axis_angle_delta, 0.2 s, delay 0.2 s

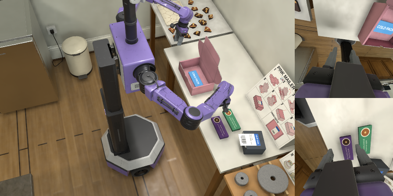R 475 -336 119, -1 0 -100, 100 -2 -1, 72. L 427 240 164, -26 -17 -95, 5 -99 16, 43. Base. Camera -203 -1156 1626, 16 56 -82, 96 -29 -1

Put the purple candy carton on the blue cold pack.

right position: 0.9 -6.2 -1.1; rotation: -0.86 0.00 -0.52 0.8
left position: 0.0 0.0 0.0
base: 0.0 0.0 0.0
